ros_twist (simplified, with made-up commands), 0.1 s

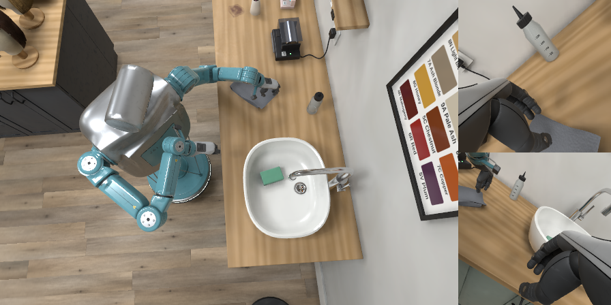R 313 116 1046, -7 12 -99, 76 65 2, 25, tips 15 26 124, 21 66 125, 4 67 125. L 310 558 936, -1 2 -100, -56 -83 -1, 35, tips 15 -22 124, 21 -72 126, 4 -72 125. Camera 671 -85 2260, -22 20 -95, 75 66 -4

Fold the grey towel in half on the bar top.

right_twist: {linear: {x: 0.000, y: 0.000, z: 0.000}, angular: {x: 0.00, y: 0.00, z: 0.00}}
right_gripper: {position: 0.025}
right_thumb: {thumb_x: 0.000, thumb_y: 0.000, thumb_z: 0.000}
right_index: {index_x: 0.000, index_y: 0.000, index_z: 0.000}
right_middle: {middle_x: 0.000, middle_y: 0.000, middle_z: 0.000}
left_twist: {linear: {x: 0.022, y: -0.013, z: -0.004}, angular: {x: -0.02, y: 0.01, z: 0.64}}
left_gripper: {position: 0.036}
left_thumb: {thumb_x: 0.000, thumb_y: 0.000, thumb_z: 0.000}
left_index: {index_x: 0.000, index_y: 0.000, index_z: 0.000}
left_middle: {middle_x: 0.000, middle_y: 0.000, middle_z: 0.000}
